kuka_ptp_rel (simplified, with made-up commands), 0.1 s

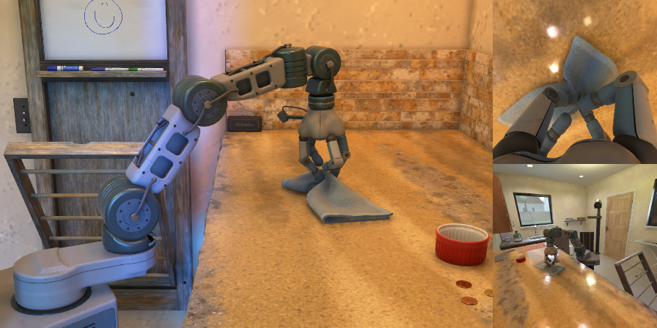R joints 19 3 29 55 2 93 2, 638 -228 1119, 6 -2 -100, 89 -44 6, 10, tips 0 -6 155, 20 0 125, 0 23 158, -20 0 125. Torso joints 590. Camera -441 -1071 1526, 67 69 -27, 71 -70 0

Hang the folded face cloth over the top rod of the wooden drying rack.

PTP_REL {A1 -0.30, A2 0.23, A3 -0.94, A4 -2.17, A5 -0.68, A6 1.04, A7 0.74}
GRIP(0.0)
